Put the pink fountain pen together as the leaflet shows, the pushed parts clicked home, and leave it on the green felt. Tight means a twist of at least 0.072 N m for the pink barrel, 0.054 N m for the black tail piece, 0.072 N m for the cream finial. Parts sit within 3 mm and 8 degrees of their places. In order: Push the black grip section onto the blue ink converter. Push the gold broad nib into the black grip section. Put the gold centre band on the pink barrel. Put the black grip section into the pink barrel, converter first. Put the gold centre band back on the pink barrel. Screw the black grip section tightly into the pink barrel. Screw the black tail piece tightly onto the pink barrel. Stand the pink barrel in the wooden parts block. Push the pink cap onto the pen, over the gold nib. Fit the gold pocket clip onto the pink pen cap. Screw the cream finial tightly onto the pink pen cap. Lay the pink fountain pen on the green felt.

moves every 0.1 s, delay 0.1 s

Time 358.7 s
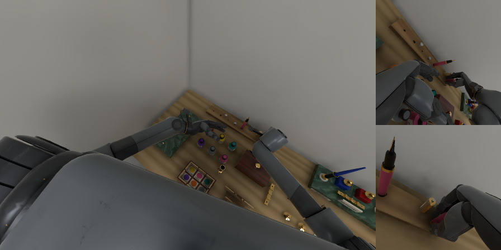C560 R598676325500600500575500566010t517531624i524558625m506558625r487541567e596611222 L537649324586501450459444428096t517513622i529394623m506393624r487460567e416613275 E520560

Ri500497499
Ri500496499r500500497
R500499500r500500497
R500492500r500500497
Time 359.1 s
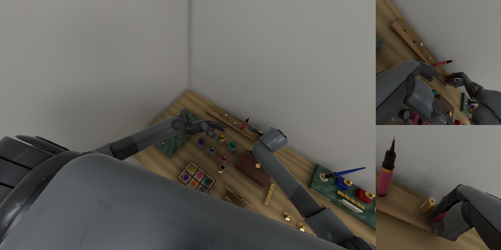C560 R598676325500600500575500566008t517534623i525558624m506557625r487541563e596611222 L537649324586501450459444428096t517513622i529394623m506393624r487460567e416613275 E520560

R500485500499499500500r500500497
R499479501499498500500
R497475503500496500500r500500497
R491473508500487500500
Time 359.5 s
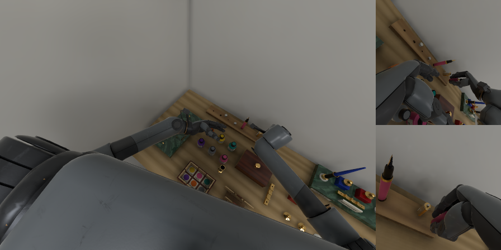C560 R597669326500600499573501568008t517534623i525558624m506557625r487541560e597610222 L537649324586501450459444428096t517513622i529394623m506393624r487460567e416613275 E520560

R485472513500477500500
R480472518500471500500r500501498e520482509
R477473521500469500500e521480514
R476473522500468500500t501510497i500496498m500494497
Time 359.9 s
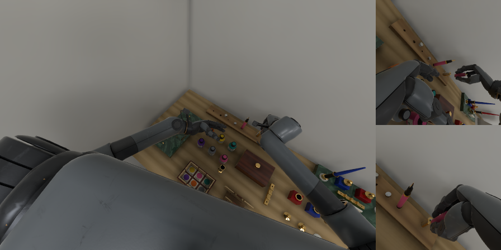C560 R590657332501600499545500589008t517534623i525558624m506557625r487541557e604604223 L537649324586501450459444428096t517513622i529394623m506393624r487460567e416613275 E520560

R476473522500467501500t501511497i500495498m500493497r500502499
R476472522500467501500t501512497
R477474521500468501500
R481482518500474501500
